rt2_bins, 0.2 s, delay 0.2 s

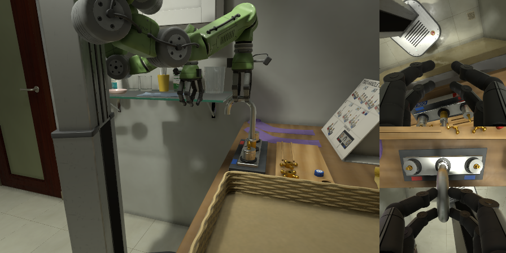R 404 6 227, 1 0 -100, -40 -91 -1, 12, tips 18 -13 145, 18 15 145, -18 15 145, -18 -14 145. L 243 169 191, 0 0 -100, 70 71 0, 24, tips 18 20 147, 18 -20 147, -18 -20 147, -18 20 147. Base. Camera 155 -793 345, 8 96 -26, 100 -9 -1

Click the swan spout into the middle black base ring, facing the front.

0 128 128 128 128 128 128 255 128 128 128 128 128 128 128 128 128 128 128 128 128 128 128 128 128 128 206 128 128 128 128 128 128 128 128 128 128 128 128 128 128 128
